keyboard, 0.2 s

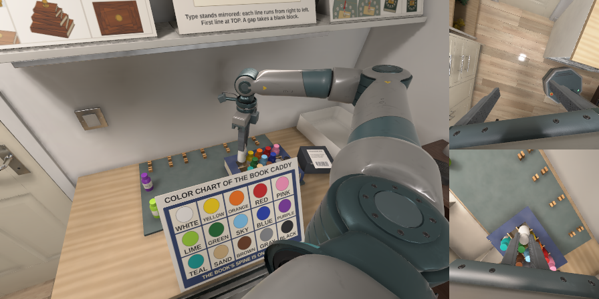R 72 520 601, 0 100 0, 42 0 91, 23. L -656 358 -200, 0 100 0, 71 0 71, 128. Base. Head -45 42. Camera 690, 0 67 74, 100 0 0

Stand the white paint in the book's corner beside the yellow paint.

R> f3 x23
